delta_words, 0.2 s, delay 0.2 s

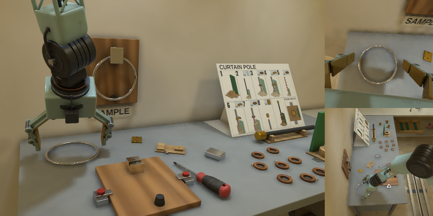R -257 354 757, -17 87 47, 94 0 33, 176. Camera 383, 2 28 96, 100 -6 0

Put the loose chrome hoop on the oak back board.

R right 1 down 14 away 1 tipaway 0
